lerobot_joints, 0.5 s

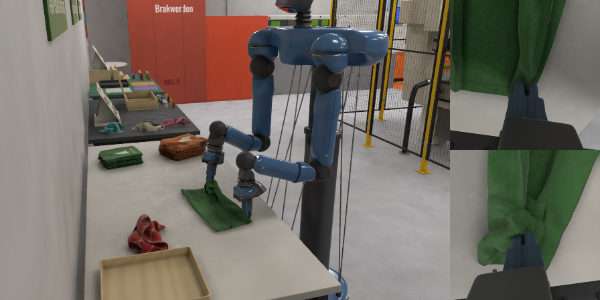R joints -17 -6 125 -3 -109 -95, 402 -130 99, 18 0 -98, 92 35 17, 3. L joints -15 -5 114 1 -111 -75, 374 135 37, -5 0 -100, -100 0 5, 4. Torso joints 697. Base. Camera 1197 1412 800, -47 -83 -31, -87 49 0
{"right_j1.pos": -17.0, "right_j2.pos": -6.0, "right_j3.pos": 125.3, "right_j4.pos": -3.4, "right_j5.pos": -109.2, "right_j6.pos": -95.0, "right_grip.pos": 3, "left_j1.pos": -14.7, "left_j2.pos": -5.4, "left_j3.pos": 113.6, "left_j4.pos": 0.9, "left_j5.pos": -111.0, "left_j6.pos": -74.8, "left_grip.pos": 4, "t1.pos": 696.6, "forward.pos": 0.0, "left.pos": 0.0, "turn_left.pos": 0.0}

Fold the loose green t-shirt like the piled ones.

{"right_j1.pos": -14.5, "right_j2.pos": -10.4, "right_j3.pos": 134.4, "right_j4.pos": -4.1, "right_j5.pos": -108.7, "right_j6.pos": -101.5, "right_grip.pos": 6, "left_j1.pos": -15.7, "left_j2.pos": -7.9, "left_j3.pos": 117.0, "left_j4.pos": -0.2, "left_j5.pos": -109.9, "left_j6.pos": -74.1, "left_grip.pos": 1, "t1.pos": 696.6, "forward.pos": 0.0, "left.pos": -0.1, "turn_left.pos": 0.0}
